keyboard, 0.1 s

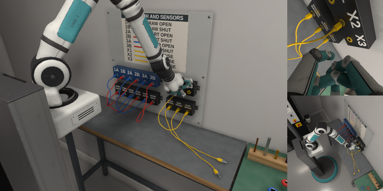R 170 499 974, 45 79 42, 83 -19 -53, 21, tips 0 -14 145, -14 4 120, 15 22 108, -8 12 147, 20 7 92. Base. Camera 1646, -2 46 89, 100 4 0

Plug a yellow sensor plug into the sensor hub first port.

> d3 f1 s9 e3 x1
